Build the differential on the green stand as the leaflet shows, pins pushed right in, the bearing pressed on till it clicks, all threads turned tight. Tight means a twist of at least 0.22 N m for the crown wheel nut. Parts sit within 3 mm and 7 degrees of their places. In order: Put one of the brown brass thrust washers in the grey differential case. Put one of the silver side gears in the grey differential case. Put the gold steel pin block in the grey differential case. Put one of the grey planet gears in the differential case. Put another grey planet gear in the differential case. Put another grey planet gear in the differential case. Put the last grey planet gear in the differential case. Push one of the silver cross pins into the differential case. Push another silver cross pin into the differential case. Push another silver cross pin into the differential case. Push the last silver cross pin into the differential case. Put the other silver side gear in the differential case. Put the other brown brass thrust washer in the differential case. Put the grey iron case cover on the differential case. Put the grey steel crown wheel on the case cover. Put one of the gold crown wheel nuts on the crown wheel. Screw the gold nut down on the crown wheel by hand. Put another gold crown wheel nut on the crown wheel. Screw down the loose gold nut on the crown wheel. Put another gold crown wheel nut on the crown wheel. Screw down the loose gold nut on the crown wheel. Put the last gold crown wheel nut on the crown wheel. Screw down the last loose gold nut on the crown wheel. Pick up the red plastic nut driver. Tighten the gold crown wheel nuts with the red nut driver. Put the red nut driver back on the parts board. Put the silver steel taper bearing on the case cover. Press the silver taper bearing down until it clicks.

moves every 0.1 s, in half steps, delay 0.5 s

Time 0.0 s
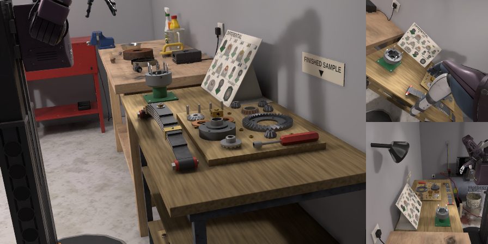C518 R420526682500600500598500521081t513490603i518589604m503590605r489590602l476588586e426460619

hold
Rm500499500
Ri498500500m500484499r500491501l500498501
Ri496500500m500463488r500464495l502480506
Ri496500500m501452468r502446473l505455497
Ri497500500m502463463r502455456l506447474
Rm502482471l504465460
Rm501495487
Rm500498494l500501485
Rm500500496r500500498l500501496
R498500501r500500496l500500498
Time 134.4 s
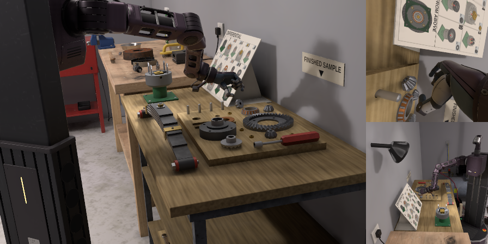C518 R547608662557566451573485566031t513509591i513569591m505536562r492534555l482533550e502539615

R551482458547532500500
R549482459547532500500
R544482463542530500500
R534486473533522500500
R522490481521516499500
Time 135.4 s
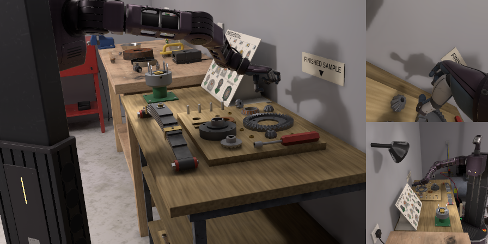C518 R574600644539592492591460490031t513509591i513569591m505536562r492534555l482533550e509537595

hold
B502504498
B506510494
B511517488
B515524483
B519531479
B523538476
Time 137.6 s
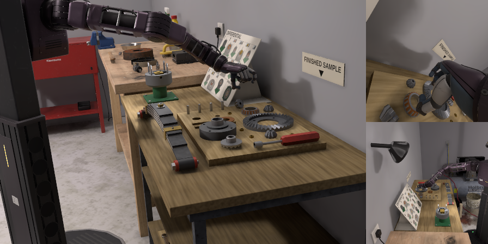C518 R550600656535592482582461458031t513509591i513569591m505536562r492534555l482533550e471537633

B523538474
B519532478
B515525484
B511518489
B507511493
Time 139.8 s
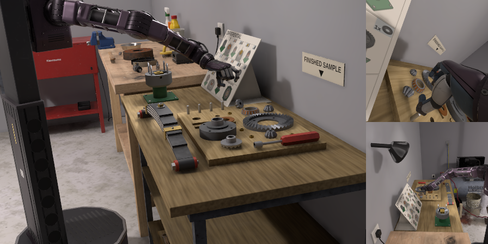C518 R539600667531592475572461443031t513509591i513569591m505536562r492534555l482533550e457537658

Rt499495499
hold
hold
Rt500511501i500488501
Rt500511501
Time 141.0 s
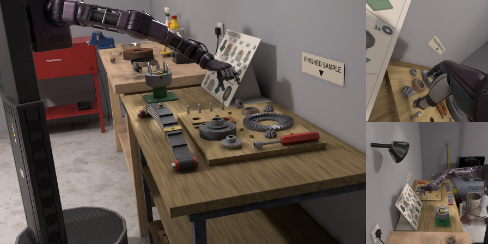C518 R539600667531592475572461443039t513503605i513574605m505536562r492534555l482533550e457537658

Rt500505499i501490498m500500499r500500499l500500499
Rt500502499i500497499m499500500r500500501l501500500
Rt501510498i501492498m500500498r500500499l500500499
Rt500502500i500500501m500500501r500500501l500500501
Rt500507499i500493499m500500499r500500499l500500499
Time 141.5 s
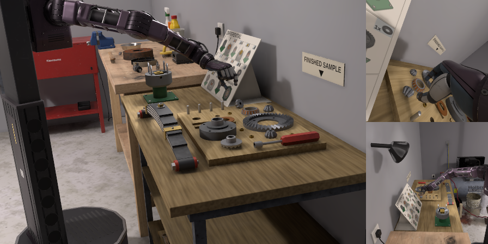C518 R539600667531592475572461443019t513517605i513561605m505536562r492534555l482533550e457537658

R500506500t499497501i499505501m500500501r500500501l500500501
R506520499500504500500
R512536497500506500500
R515548495500508500500
R515548495500506500500
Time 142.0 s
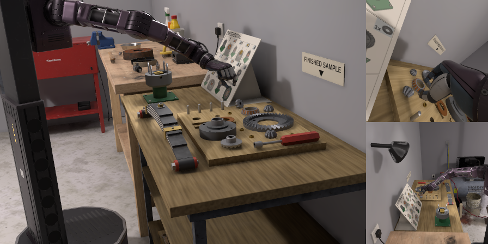C518 R539600667531592475572461443011t513522604i513554605m505536562r492534555l482533549e457537658

R512542497500506500500
R509532496
R506524495
R504520494
R504518494
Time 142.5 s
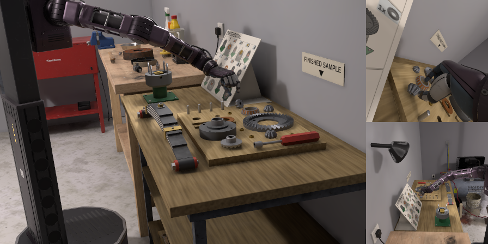C518 R542610666529592474569461440016t512520604i513559605m505536562r492534556l482533550e458544667

R502514495
hold
hold
hold
Rt500505500i500496500
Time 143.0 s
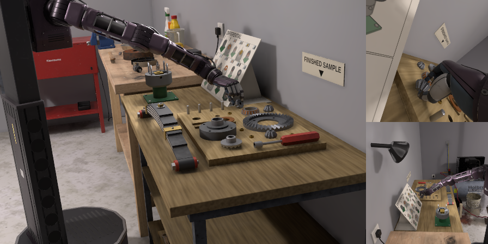C518 R545617664529592474569461438016t512520604i513559605m505536562r492534556l482533550e457553679

hold
Rt500505500i500496500
Rt500504500i500496500
Rt500504500i500496500
Rt500504500i500496500
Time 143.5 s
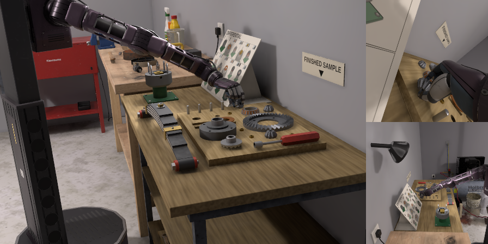C518 R545618664529592474569461438014t512521604i513559605m505536562r492534556l482533550e456555682

Rt500504500i500496500
Rt500501500i500498500
Rt501507498i501494498m500500499r500500499l501500499
Rt501514495i502488495m500500497r500500497l501500498
Rt502519493i503484494
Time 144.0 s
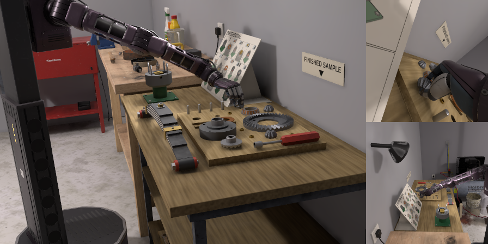C518 R545618664529592474568461438006t512526605i513553605m505536562r492534556l482533550e456555682

Rm500500497l501500498
R496488502i503484494m500500497r500500498l500500498
R496472502t501515495r500500498
R496458500m500500497r500500498l500500498
R494450501
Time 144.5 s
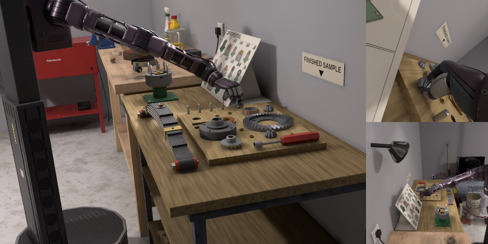C518 R545618664529592474568461438002t513529604i513550605m505536560r492534554l482533548e456555682

R491444504500498500500t501515494m500500497r500500498l500501498
R489438510e506450453
R486422513501496502500e501440446
R483404515501494502500m500501498r500501498l500501498e499436443
R476388520502492504500
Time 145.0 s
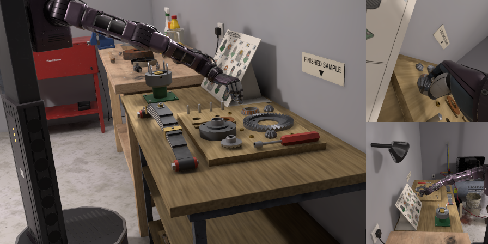C518 R545611664529592474568461439001t513530604i515551605m505537556r492533551l482533546e458547672

R469386528503490505500
R458400542502486508500
R441428562503478510500t502515495r500501499
R428458577503472510500e487472468
R421482585503470512500e494466483
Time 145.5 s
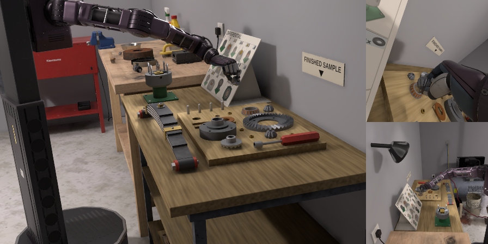C518 R541590667529592475572462441001t513530604i515551605m505537553r492534548l482535543e458532657

R416494589502470514500
R416498589502468514500
R416500589503468516500
R416500589503468516500e508458521
R417500591504470513500e511458532
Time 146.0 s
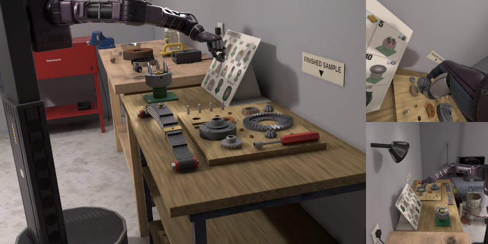C518 R526574683526595483584469456002t513530604i515551605m505538553r492535547l482535543e455523648

R417498591504470513500e512474534
R417498591502468514500e513482536
R417498591502468514500e514472542
R417500591504468513500e513472551
R416502589505470515500e513478554
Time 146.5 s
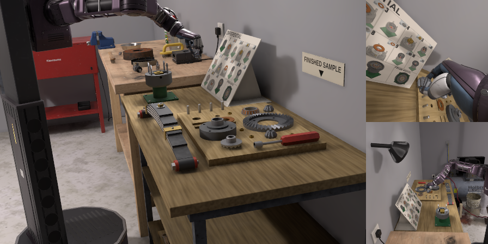C518 R505574705518598491596481480002t513530604i515551605m505538553r492535547l482535543e456514652

R421512585504470513500e512476561
R428526577503472512500e511486568
R443532561503478510500
R460530541502486508500t503515495r499501500
R479520521502492504500
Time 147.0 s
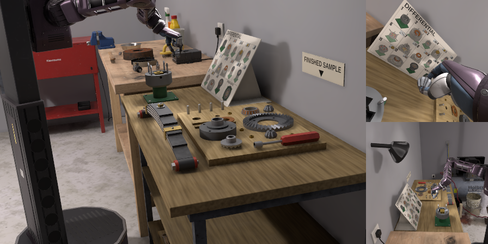C518 R484575728508600498599493507002t513530604i515551605m505538553r492535547l482535543e460508664

R490508507
hold
hold
hold
hold
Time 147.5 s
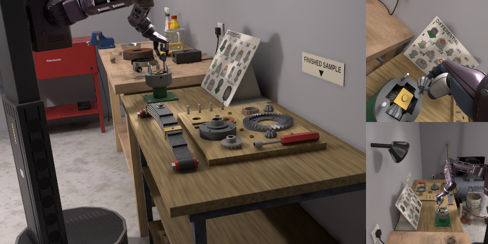C518 R471582742500600500597500524001t514530604i515551605m505538553r491536547l482535543e462508676

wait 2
R499514503
R500530504
R501542506
R501542506498502501500
R500534504e502516519
R499524503
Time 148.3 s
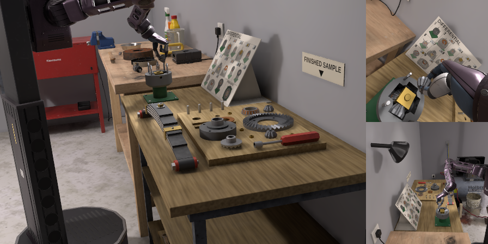C518 R471582742500600500597500524001t515530604i515551605m505538553r491536547l482535543e462508676

R498516501
R498512501t501511496i501488496
Rt500504499i500496499
Rt500499500i500501500
Rt500497500i500503500
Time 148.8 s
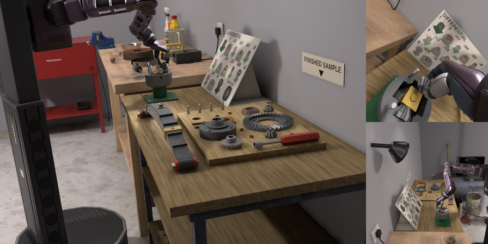C518 R472591743500600499597501523001t515530604i515551605m505538553r491536547l482535543e463514680

Rt500495500i500505500
hold
hold
Ri501500500
Rt500498500i500499500m500499503r500499502l500499502
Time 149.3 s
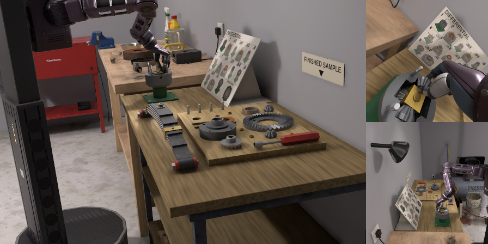C518 R472594743500600499597500523004t514528604i514552605m505538553r491536547l482535543e463515681

Rt499498500i499500500m500500505r500499503l500498504
Rm500500506l500499503
Rt499499500m500500505r500499505
Rt499499500i499501500m500500504l501500501
Rm500500502r500499504l501500501
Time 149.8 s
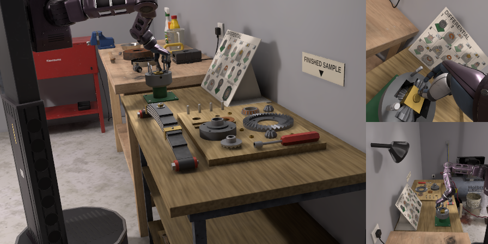C518 R472594743500600500597500523010t514524604i514556605m505538553r491536547l482535543e463515681

R498492501m500500502l500500501
R497482499l500500501
R496468500l500500501
R496460500l500500501
R494460501m500500501r500500501l500500501
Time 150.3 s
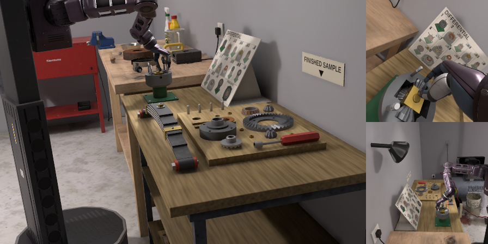C518 R472594743500600500597500523012t513523604i513557605m505537560r491534553l482533547e463515681

R494464501l500500501
R494476501l501500501
Rl501500501
R498498501
hold
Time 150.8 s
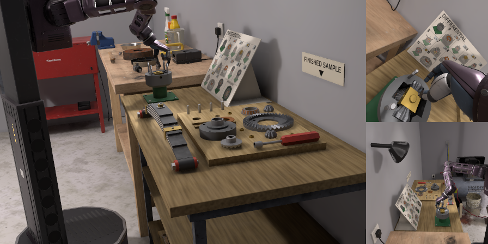C518 R472587743500600500597500523013t513522604i513557605m505537561r491534555l481533548e463511679

Rl500500501
hold
hold
hold
hold
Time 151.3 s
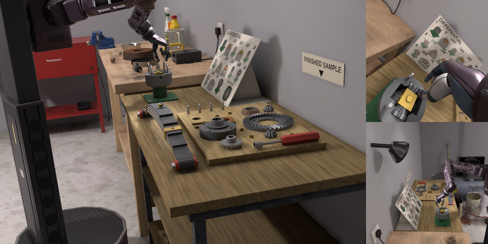C518 R471583743500600500597500523013t513522604i513557605m506537562r491534556l482533549e462510678

hold
hold
Rt499496501i499505501
Rt499485502i499516502
Rt500475501i500526500
Rt500472498i500526497
Ri501517497
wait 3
R494490483500502500500t500505501i500493501e497488484
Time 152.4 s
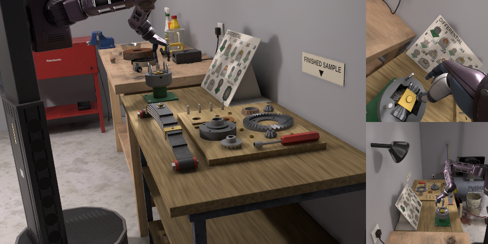C518 R471584743500600500597500523040t512504606i512577607m506537562r491534556l482533550e462510678

R493480461500506500500t501510499i500485494
R495470434502512499500t501514493i500485490
R502466412500516500500t500513488i500488486
R521472401500518500500t500510488i500498494e471496398
R543480400500520500500t499503493i500498496e464504397
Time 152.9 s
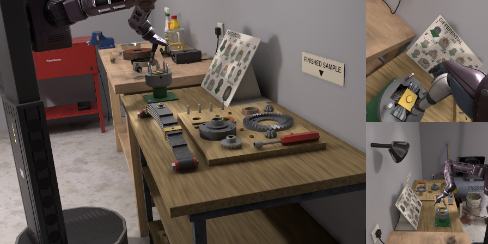C518 R471584743500600499597500523060t512490603i513589604m506537562r491534556l482533550e462509677

R561490404497518499500t500501499i500499499e462516403
R569496409497518499500t500503501i501494498m500500499r500500499l500500499e463522418
R575500411500518500500t500501499i499500500m499500500r501500500l500499500
R574500409500518500500i500501500r501500500
R568500405499516498500m500500501r500500501
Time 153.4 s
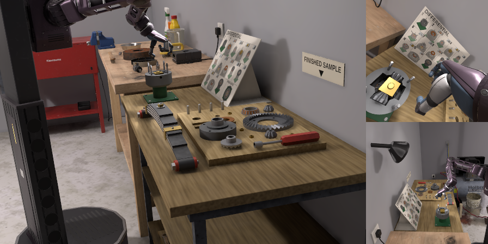C518 R474577723500600501599500511033t513508593i513570593m506537562r491534556l482533550e456507655

R555498402499516498500e458542440
R533498393499518498500r499500500
R509500385499518498500
R487498386499516498500
R474498386498514501500
